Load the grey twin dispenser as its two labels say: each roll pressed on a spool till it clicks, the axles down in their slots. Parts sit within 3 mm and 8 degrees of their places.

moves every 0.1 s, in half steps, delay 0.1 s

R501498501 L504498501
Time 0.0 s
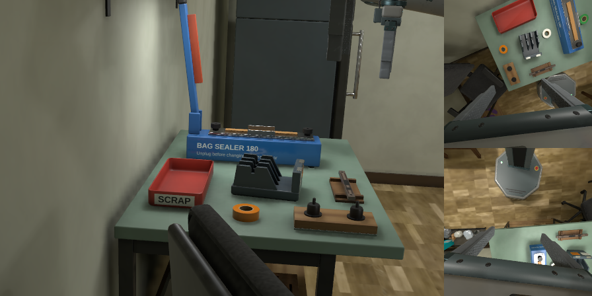C515 R610547616500600500468500405128e623490699 L554526508500600500531500595128e630454468

B502503502
B508510509
L500498500 B517519518
B525529526
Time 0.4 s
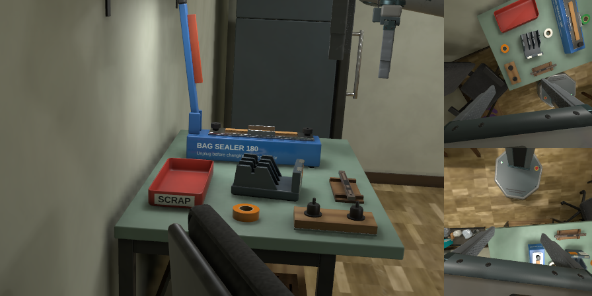C515 R608547613500600500470500405128e621490697 L554525504500600500530500595128e630454466

B532538533
B536546539
B540550544
R507496498 B541552546
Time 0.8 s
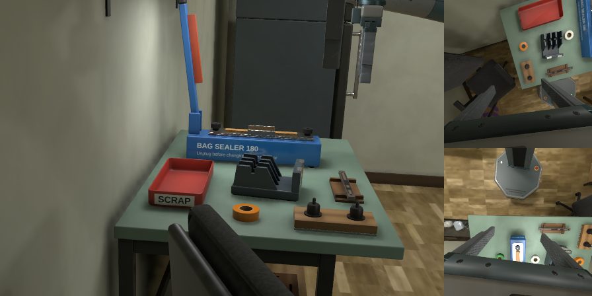C515 R588548590500600500479500402128e596491677 L545526476500600500520500598128e625454448

B541551546
B539549544
B536545540
B532539535
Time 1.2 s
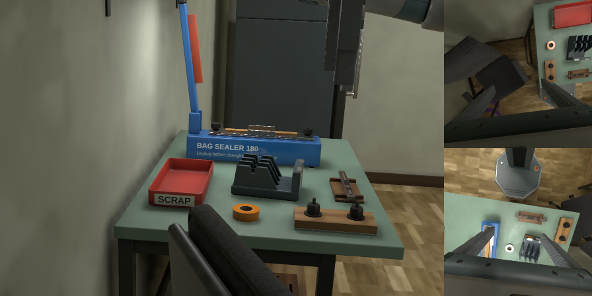C515 R570547560500600500491500400128e563490645 L540527442500600500509500600128e623454421

B526532528
B518522521
B510512511
hold
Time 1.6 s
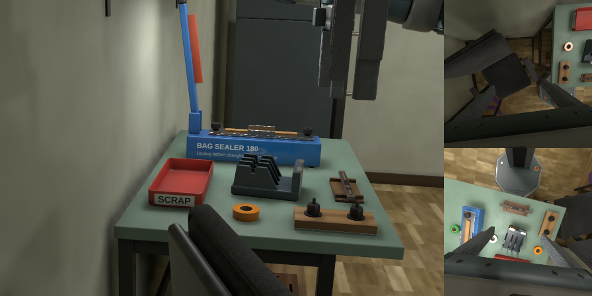C515 R558548538500600501499501400128e545490622 L539527418500600500500500600128e624454404

hold
hold
hold
hold
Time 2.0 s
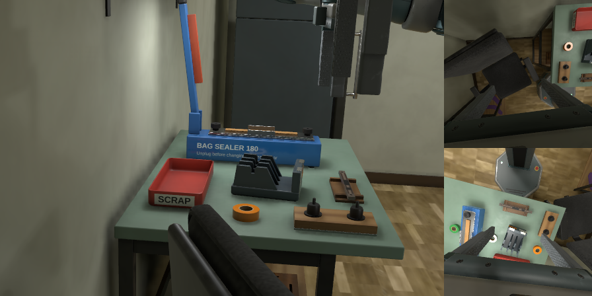C515 R558547538500600500500500400128e544490621 L540526418500600500500500600128e624454403

hold
hold
hold
hold
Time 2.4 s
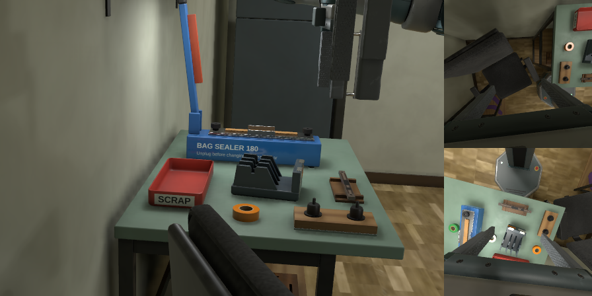C515 R558547537500600500500500400128e544490620 L539526416500600500499500600128e624454403

hold
hold
R493508493500500500460
R479518484500502500460
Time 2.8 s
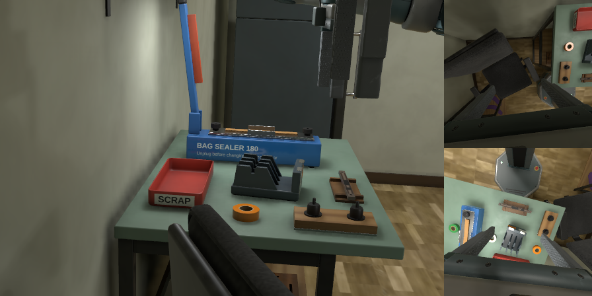C515 R558547537500600500500500400125e544490620 L539526417500600500500500600128e624454403

R463534469500508500466
R447548457500514500500
R432562444499522501500
R421572433499528501500
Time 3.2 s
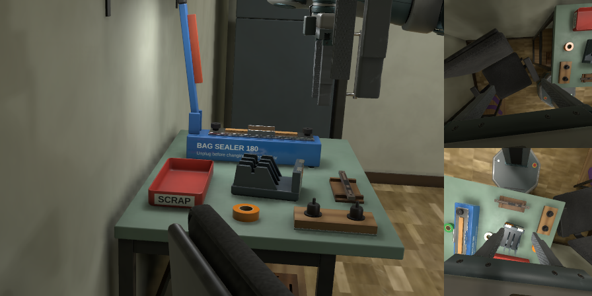C515 R552553532501600501496501400076e543493617 L539526417500600500500500600128e624454403

R415580427499530501500
R410584426500532503500
R410584426500532503500
R409584425499532504500
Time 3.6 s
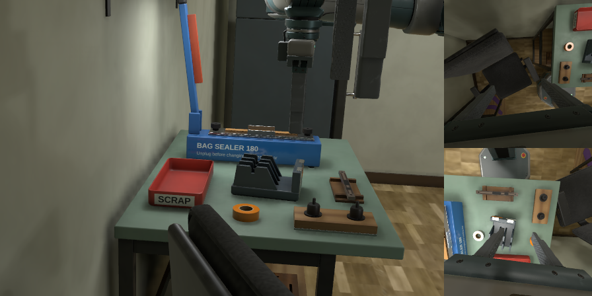C515 R538565520501600501479501402076e543501606 L539526417500600500500500600128e624454403

R409584425499532504500
R410582426497532503500
R418580433497530503500
R428574442497526503500
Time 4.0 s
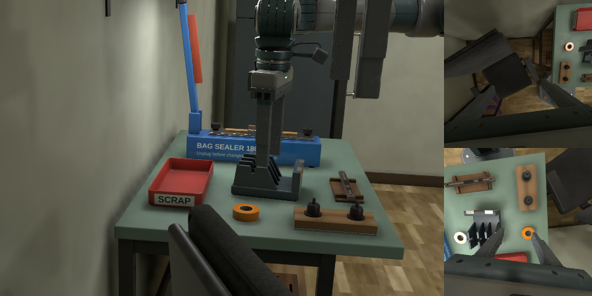C515 R526577510501600501465501406076e544509592 L539526417500600500500500600128e624454403

R449566461
R468554476499510504500
R484534488
hold
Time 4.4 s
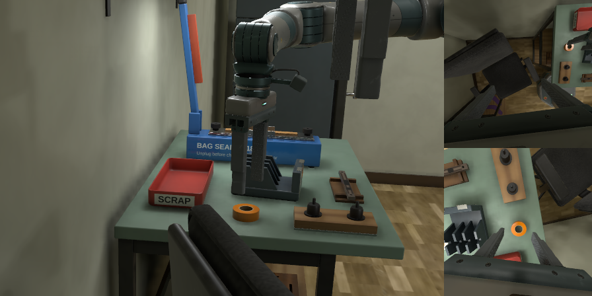C515 R516589502501600500454501411076e548515581 L539526417500600500500500600128e624454403

hold
R501500501
R501498501500500500500
hold
hold
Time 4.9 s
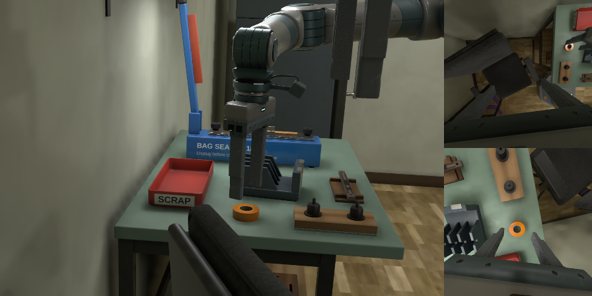C515 R515591501499600500454500411076e548516580 L539526417500600500500500600128e624454403

R503498503
hold
hold
R504510504
R507524507
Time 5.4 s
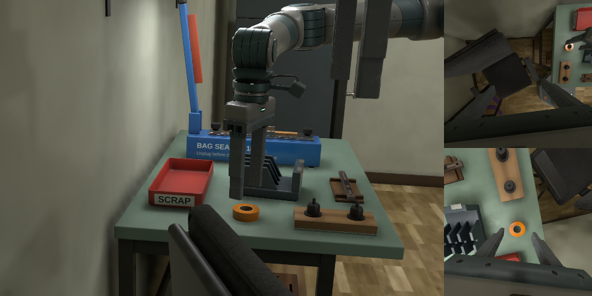C515 R515591501500600500454500411076e548516580 L539526417500600500500500600128e624454403

R507544507
R506556505
R504556504
R506548503
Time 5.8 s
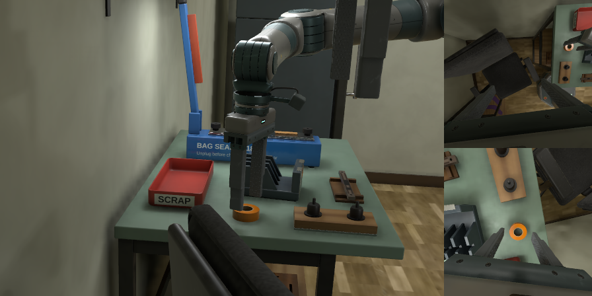C515 R515598502500600500454500411076e548520580 L539526417500600500500500600128e624454403

R503528503
R501514501
hold
R501500501500500500466
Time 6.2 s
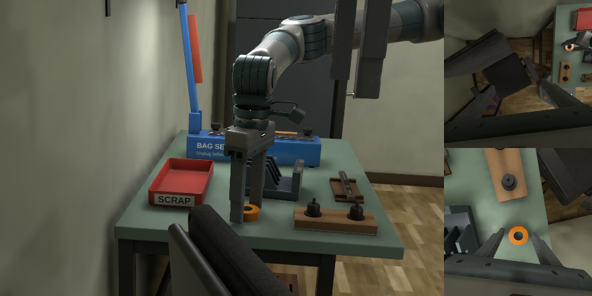C515 R516603502500600500454500411076e549523580 L539526417500600500500500600128e624454403

hold
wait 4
R503496503500500500490
hold
R503484503
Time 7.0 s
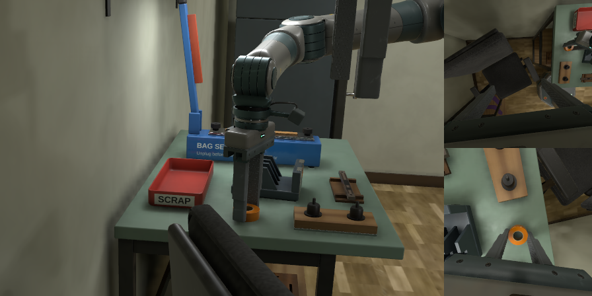C515 R516603502500600500454500411049e549523579 L539526417500600500500500600128e624454403

R506472503499502501500
R516450501499508501500
R528436499500512500500
R552424496499520499500
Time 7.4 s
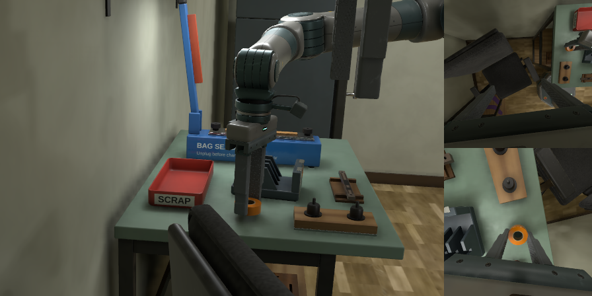C515 R516600502499600500453500412049e549522580 L539526417500600500500500600128e624454403

R573422494499524499500
R586428492499526499500
R586436492500524500500
R578454492501520499500
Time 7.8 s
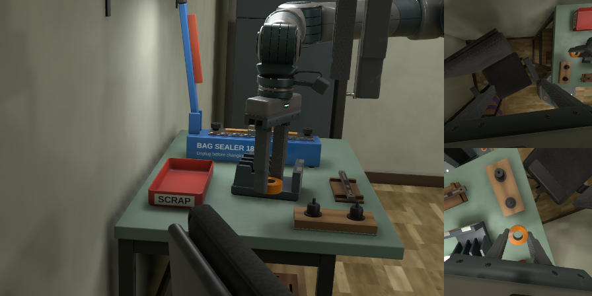C515 R527587500499600499441499419049e547515584 L539526417500600500500500600128e624454403

R568470491501516499500
R556488492500512497500
R545502495
R530506497
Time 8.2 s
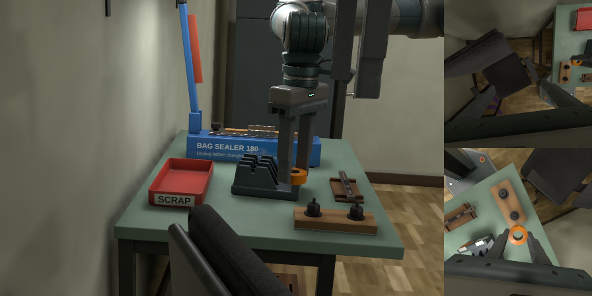C515 R537583499500600500434500425049e547512584 L539526417500600500500500600128e624454403

R517504499500502500500
hold
hold
R503498503
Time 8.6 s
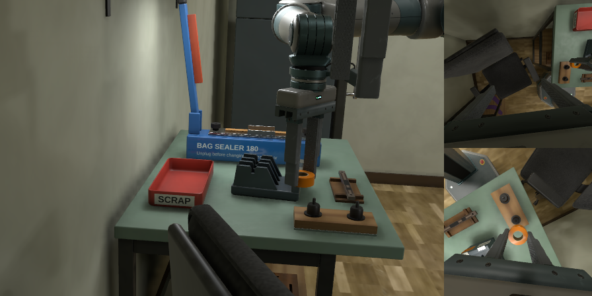C515 R540584498500600500433500426049e547513583 L539526417500600500500500600128e624454403

hold
R503498503
R511502499
R522508496
R535520491
R541528488
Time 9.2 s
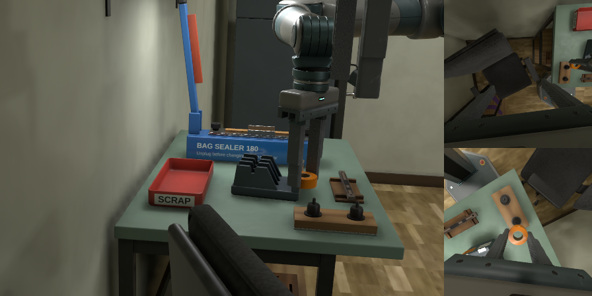C515 R542585498500600500433500426049e547513583 L539526417500600500500500600128e624454403

R536538490
R524540495
R513542498
R507540501
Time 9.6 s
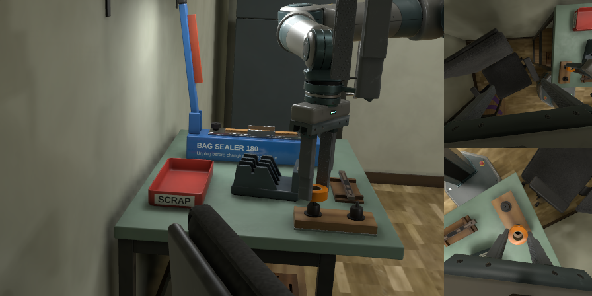C515 R547591496500600500433500426049e548516581 L539526417500600500500500600128e624454403

R504538501
R501536501
R501534501
R501530501
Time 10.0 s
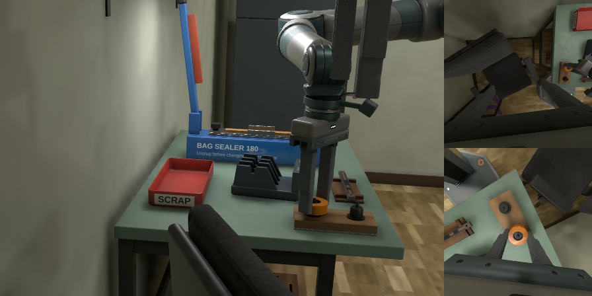C515 R547597496500600500433500426049e548520581 L539526417500600500500500600128e624454403

R501524501
hold
hold
hold
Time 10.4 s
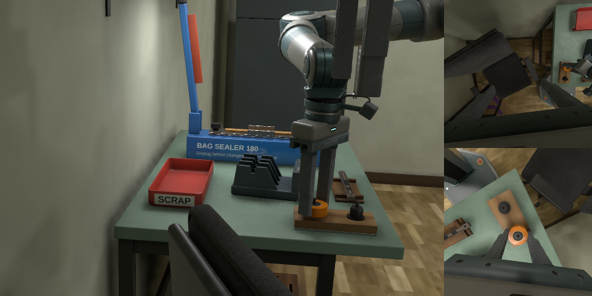C515 R547598496499600500433499426049e548521581 L540526417500600500500500600128e623454403

R502524504
hold
R502520504 L502498504500500500460
R502506504 L508502515501500501460
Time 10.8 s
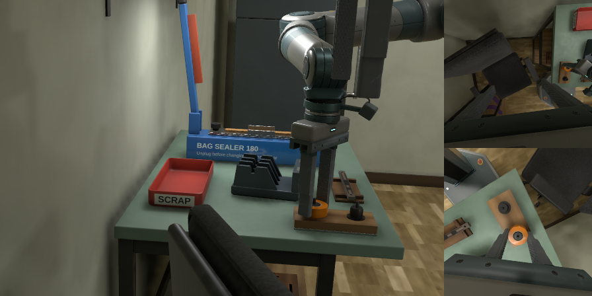C515 R547598496500600500433500426049e548521581 L540526417500600500500500600128e623454403

R502488504 L516508530504500501460
R503466503494502500500 L524516554513500504460
R504442501492506500500 L533522576522500506460
R510426498482514499500 L537526599533502508488
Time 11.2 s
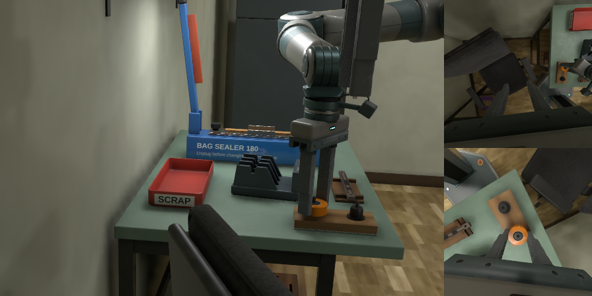C515 R547596496500600499433499426049e548521581 L541528422499600504499496600039e625455402

R514424497473522497500 L538530613542502511500
R517426496464528495500 L535534622546502512500
R521428495460532493500 L532536625549500512500
R528428496459532492500 L535534624549500512500
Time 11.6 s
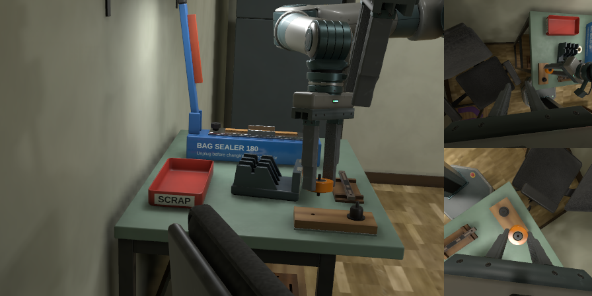C515 R549584495500599484425490435049e546517589 L547533439493597524501476597038e631465396

R532430497459532492500 L539530623550500513500
R535430497460532493500e495528574 L548528620550502513500
R537432496460532493500e497530568 L552526618550502513500
R537432496459532495500e501534558 L556524616550502513500
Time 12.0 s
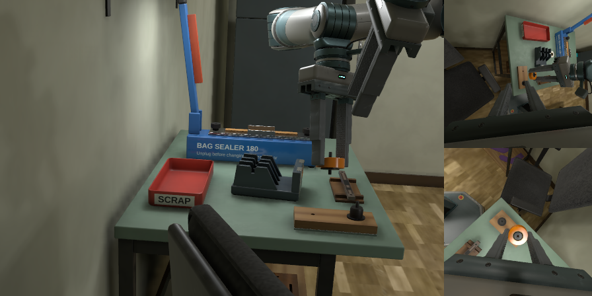C515 R553575494499594465415481450049e544519602 L552538455487588546503454589038e638483389

R535432497459532495500 L559522613549502512500
R535434500460532493500 L560520606544502511500e526714507
R535436500462530495500 L555520597537502510500e528680517
R536442503469524496500 L545520579526502507500e522620517
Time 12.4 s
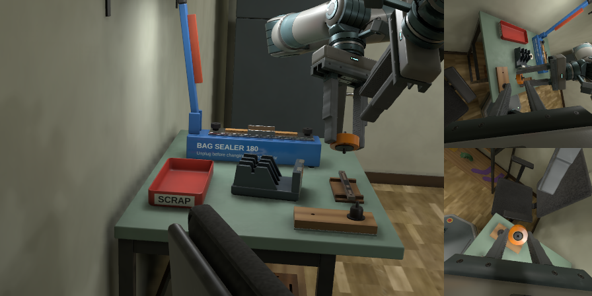C515 R558564494494584446408475471049e544524611 L560542473482572567508433574038e643515387

R533450503477516495500 L530518560517500505500e512564514
R523466505 L519512536e507530507
R513482504494504497500 Le503510503
hold
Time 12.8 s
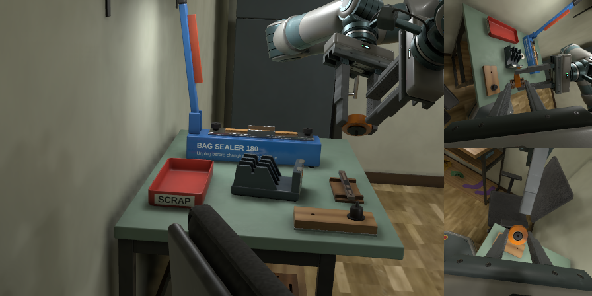C515 R563556494489576435404475486049e544527615 L566546484480563575511425565038e646531389

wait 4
R504496501 L503498503
R506496503 L504496504
hold
hold
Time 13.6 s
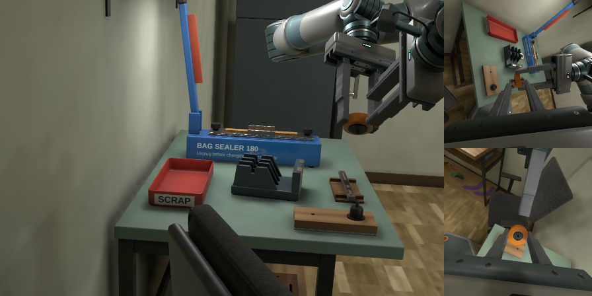C515 R563556494489575435404475486049e544527615 L566546484480562576511425565038e646531389

hold
hold
L502504510
L501512517
L498520528499500499500
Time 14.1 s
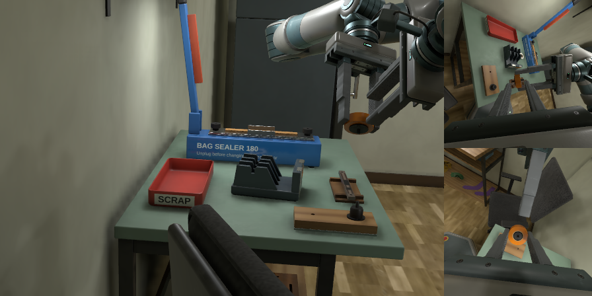C515 R564555494489575435404475486049e544527615 L566546485480562576511425565038e646531389

L496526534
L496524534
L496520529
L499512518
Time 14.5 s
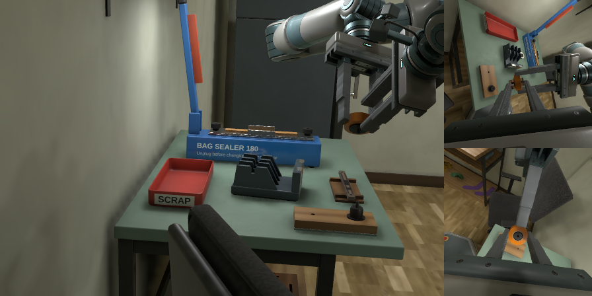C515 R564555494489575435404475486049e544527615 L565550490481563575510425565038e644526388

hold
L502500504
L503500503500500500471
L501498501
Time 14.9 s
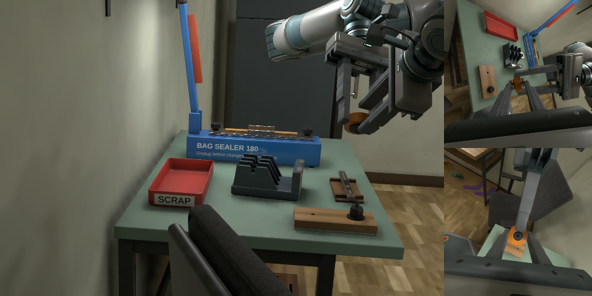C515 R564555494489575435404475486049e544527615 L565551491481563575510425565038e643523387

hold
hold
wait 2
R503498503499500501527
hold
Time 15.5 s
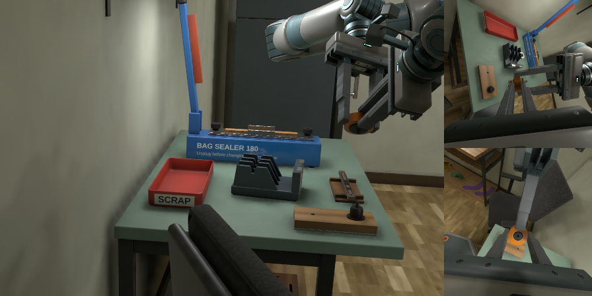C515 R564555494489575435404475486049e544527615 L565551491481563575510425565017e642522387

hold
hold
R502492507
R504482517
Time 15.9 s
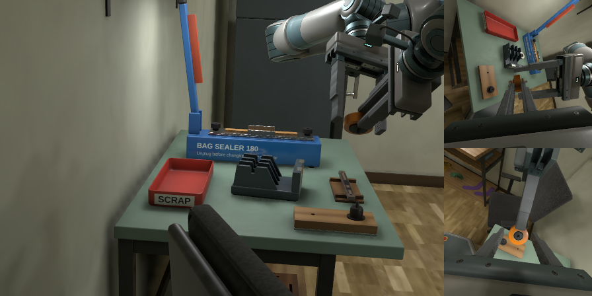C515 R564555494489575435404474487076e544528615 L565551491481563575510425565017e642522387

R504478520 Le497516503
Le495546509
Le491574516
Le485592522
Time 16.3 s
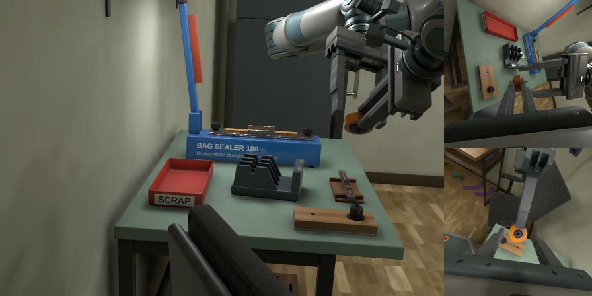C515 R564553496489575435404474487076e544526617 L565551491481563575510425565017e642524388

Le483598528
R503498503 Le477600534
Le473600538
Le471598541
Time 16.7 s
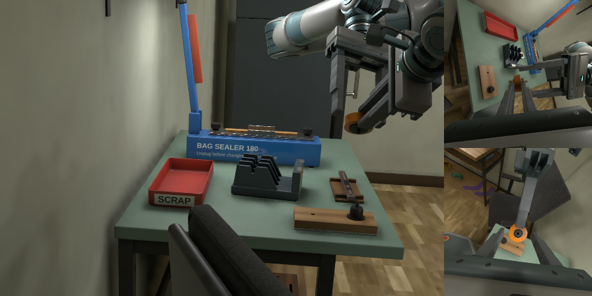C515 R564553496489575435404474487076e544526617 L565551491481563575510425565017e640539391

Le467596545
Le464594551
R503490508 L501494499e467572543
R505480521 L501482490e476534524
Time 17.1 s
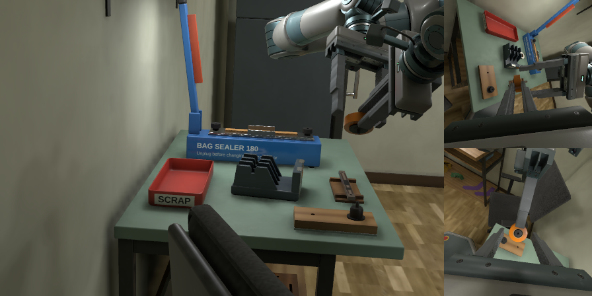C515 R564553496489575435404474487076e544526617 L565551491480563575510425565017e636554398

R510476539506502500500 L497470489496500499500e472494501
R518486557510504498500 L491454495493502499500e452468494
R524502568515506498500 L485448513487502499500e425454493
R526520575518508498500 L482450532484504499500e402446500
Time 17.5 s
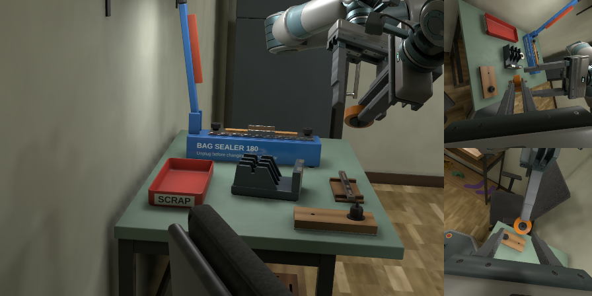C515 R566550502488577437404475487076e544523620 L564547490481565574510426567017e631557400

R525532577521510498500 L481456548482504499500e385452514
R525540577522510496500 L480464558479504497500e366460531
R523546575522510496500 L476472568476504497500e349468552
R523552575524510495500 L472480575474504498500
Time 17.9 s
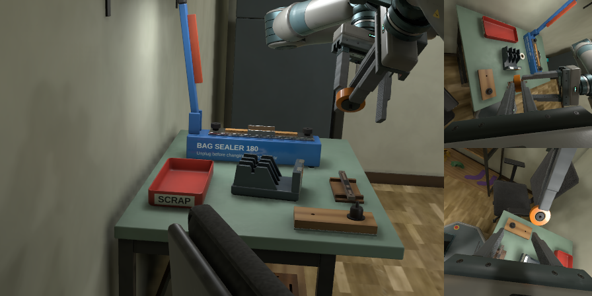C515 R569555514487583447403478489076e544520624 L560540496484572567510433574017e614549402

R520556576525510496500 L464492587470506497500
R520558576525510496500 L458502600466508496500e333450597
R514554567521510498500 L450516608462508495500e339426602
R511546556515508498500 L444528611460508496500e356404601
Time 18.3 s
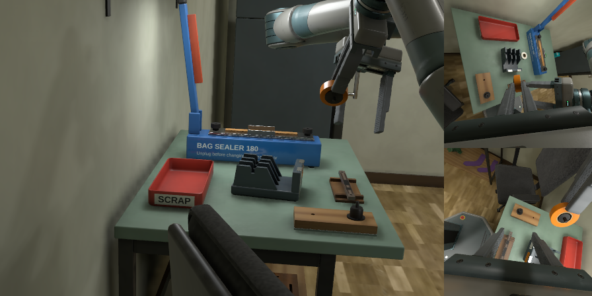C515 R572564525486590459402481492076e544520627 L554540510488583555512446583017e588543414

R507532539 L440540607459508498500e376392598
L437550602459508498500e390400603
L432558595459508498500e402408611
R502500504 L430566591459508495500e411428621
